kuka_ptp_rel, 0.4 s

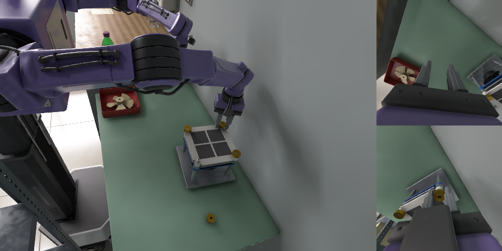R joints 107 16 43 62 -32 -75 -18, 627 -175 151, 0 -1 -100, 94 -35 0, 27. L joints 83 32 93 96 -60 -110 -54, 502 88 194, 0 0 -100, 44 -90 0, 40. Torso joints 815. Base. Camera 287 -655 696, 27 64 -71, 96 -27 13

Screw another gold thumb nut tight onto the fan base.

R: PTP_REL {A1 3.62, A2 -4.14, A3 -9.01, A4 0.52, A5 9.10, A6 4.23, A7 39.99}
R: GRIP(0.0)
L: PTP_REL {A1 0.05, A2 0.07, A3 0.00, A4 0.14, A5 0.04, A6 -0.02, A7 0.08}
